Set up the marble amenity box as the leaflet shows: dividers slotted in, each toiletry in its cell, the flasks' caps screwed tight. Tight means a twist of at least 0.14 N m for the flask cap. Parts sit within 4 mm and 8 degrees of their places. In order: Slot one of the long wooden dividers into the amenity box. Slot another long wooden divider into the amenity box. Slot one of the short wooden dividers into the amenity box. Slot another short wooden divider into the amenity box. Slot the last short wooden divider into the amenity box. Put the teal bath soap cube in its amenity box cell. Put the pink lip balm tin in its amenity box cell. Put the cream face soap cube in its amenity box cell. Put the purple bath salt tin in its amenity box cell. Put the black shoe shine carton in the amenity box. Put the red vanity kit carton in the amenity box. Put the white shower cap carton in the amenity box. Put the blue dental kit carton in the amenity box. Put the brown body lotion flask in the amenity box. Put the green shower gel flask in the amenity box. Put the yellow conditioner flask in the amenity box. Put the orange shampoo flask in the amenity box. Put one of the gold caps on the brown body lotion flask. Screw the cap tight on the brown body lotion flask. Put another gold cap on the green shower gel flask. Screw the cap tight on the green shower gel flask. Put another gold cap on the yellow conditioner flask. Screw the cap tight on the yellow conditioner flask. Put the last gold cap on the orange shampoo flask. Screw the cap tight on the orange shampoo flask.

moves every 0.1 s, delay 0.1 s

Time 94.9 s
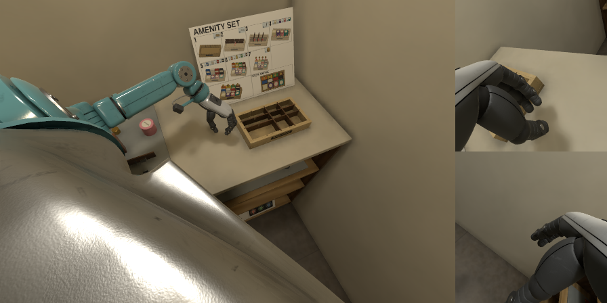C558 R579679204500600500593500537096t515488623i521606624m504606625e508586166 L490630356502599488401503514022t515472624i524435625m507434625e417578318 E540558

L456500486502520500500
L456500487502520501500
L457500487502520501500
L457500486501520500500
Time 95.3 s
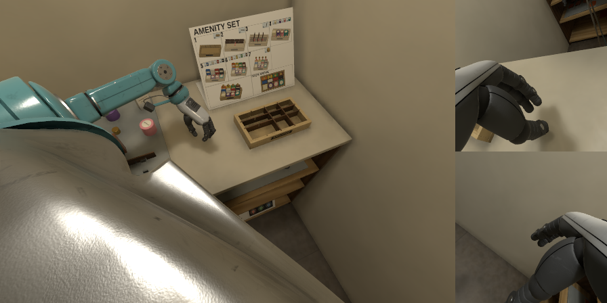C558 R579679204500600500593500537096t515488623i521606624m504606625e508586166 L472630351499600492409502542022t515472624i524435625m507434625e407571315 E540558

L456500486501520500500
L456500486502520500500
L456500486502520500500
L456500486502520499500
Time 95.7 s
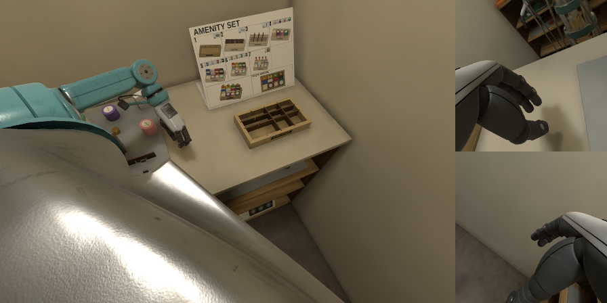C558 R579679204500600500593500537096t515488623i521606624m504606625e508586166 L454630345498600495425501566022t515472624i524435625m507434625e399564311 E540558

L456500487502520499500
L456500487502520499500
L454500486502520500500
L451500484501519500500
